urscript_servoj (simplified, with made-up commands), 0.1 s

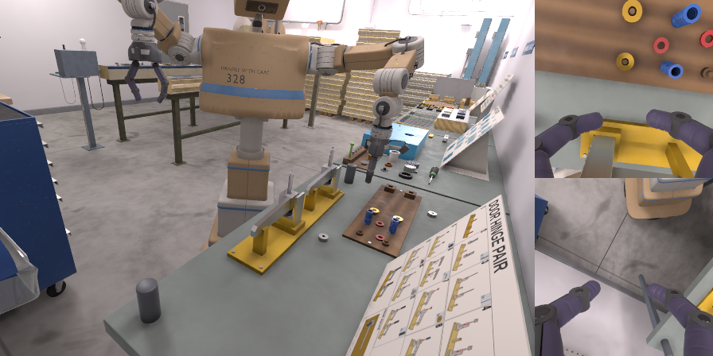R joints 142 36 -124 111 -75 37 74, 357 -290 1147, 0 0 -100, 12 99 0, 50, tips 0 -33 146, 0 33 147. L joints 110 53 -128 99 -67 8 -70, 375 409 943, -1 0 -100, 92 -40 -1, 41, tips 0 30 131, 0 -28 130. Torso joints 563. Base. Camera 1216 63 1311, -91 2 -42, -2 100 8
right: servoj([2.4788, 0.6225, -2.1694, 1.9322, -1.3150, 0.6454, 1.2924])
right: rq_move(155)
right: set_thumb([0.000, -0.033, 0.146])
right: set_index([0.000, 0.033, 0.147])
left: servoj([1.9152, 0.9225, -2.2284, 1.7257, -1.1676, 0.1472, -1.2163])
left: rq_move(173)
left: set_thumb([0.000, 0.030, 0.131])
left: set_index([0.000, -0.028, 0.130])
set_torso([0.563])
set_base([0.000, 0.000, 0.0000])

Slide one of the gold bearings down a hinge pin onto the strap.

right: rq_move(154)
right: set_thumb([0.000, -0.034, 0.146])
left: servoj([1.8720, 0.9349, -2.2185, 1.6741, -1.1488, 0.1281, -1.1138])
left: rq_move(178)
left: set_thumb([0.000, 0.034, 0.136])
left: set_index([0.000, -0.024, 0.129])
